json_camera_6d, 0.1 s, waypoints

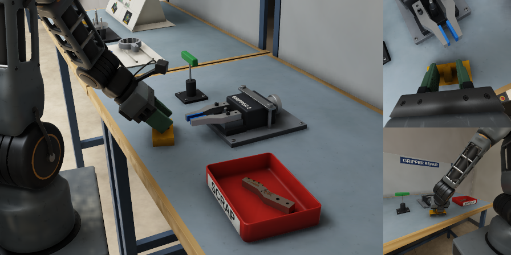R -64 -17 1053, 72 59 37, 8 47 -88, 37. Base. Camera 509, -3 -89 -46
{"arm": {"position": [-0.064, -0.017, 1.053], "rotation": [0.690, -0.662, -0.292, 0.076, 0.467, -0.881], "gripper": 0.037}, "base": [0.000, 0.000, 0.000]}

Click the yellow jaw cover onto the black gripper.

{"arm": {"position": [-0.064, -0.018, 1.053], "rotation": [0.690, -0.663, -0.291, 0.076, 0.467, -0.881], "gripper": 0.000}, "base": [0.000, 0.000, 0.000]}
